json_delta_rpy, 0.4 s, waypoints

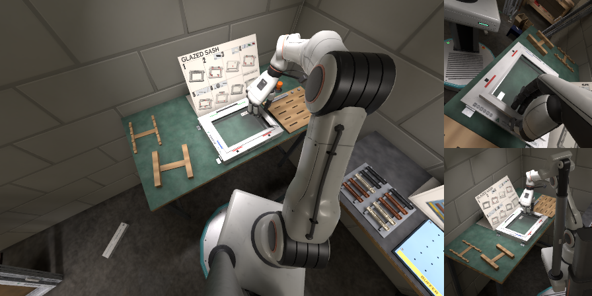R 601 163 73, 20 -18 -96, -72 64 -27, 18, tips 22 47 176, 34 86 177, 9 86 178, -14 60 80, -31 59 73. Base. Camera 4 178 698, 46 15 -87, 32 -95 0

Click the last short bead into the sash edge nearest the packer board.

{"arm": {"position": {"x": 0.2, "y": 0.2, "z": -6.8}, "rotation": {"roll": 1.1, "pitch": -0.2, "yaw": 1.1}, "grip": 0.02, "thumb": {"thumb_x": 1.0, "thumb_y": 11.0, "thumb_z": -3.0}, "index": {"index_x": -1.1, "index_y": -6.3, "index_z": -2.0}, "middle": {"middle_x": 0.2, "middle_y": -6.1, "middle_z": -2.2}, "ring": {"ring_x": -0.2, "ring_y": 0.3, "ring_z": -0.5}, "little": {"little_x": 0.6, "little_y": 0.0, "little_z": 0.0}}, "base": {"forward": 0.0, "left": -0.1, "turn_left": 0.0}}
